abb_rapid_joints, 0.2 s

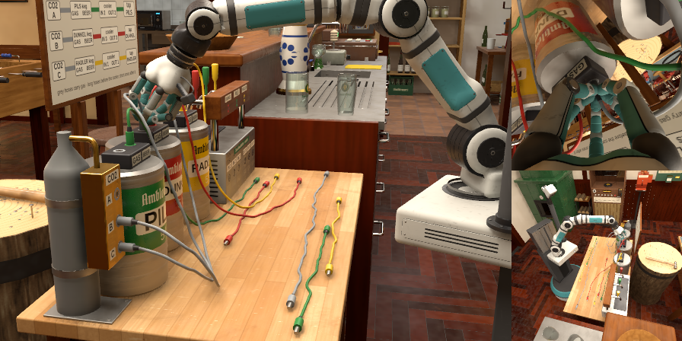R joints -40 29 68 -15 51 30, 660 444 307, 53 18 -83, 80 23 56, 8, tips 0 -10 143, 10 -2 143, 9 9 143, -9 10 144, -11 -3 142. Torso joints 513. Base. Camera -281 1355 547, 56 -79 -27, -82 -58 0
MoveAbsJ [-40.3,29.2,68.0,-14.7,51.4,29.6], vmax, fine, tool0;
g_MoveTo 8.3;
Set_thumb [0.0,-9.8,142.5];
Set_index [10.3,-2.4,142.7];
Set_middle [8.8,9.3,143.4];
Set_ring [-9.2,10.3,144.1];
Set_little [-11.1,-3.0,142.1];
Set_torso [512.8];
Set_base [0.0,0.0,0.0];

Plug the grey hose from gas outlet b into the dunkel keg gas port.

MoveAbsJ [-40.5,28.4,70.5,-15.8,49.3,30.7], vmax, fine, tool0;
g_MoveTo 0.0;
Set_thumb [0.0,3.6,133.3];
Set_index [-12.7,4.1,125.7];
Set_middle [-7.1,-9.6,125.9];
Set_ring [7.7,-11.0,124.9];
Set_little [9.6,2.9,126.9];
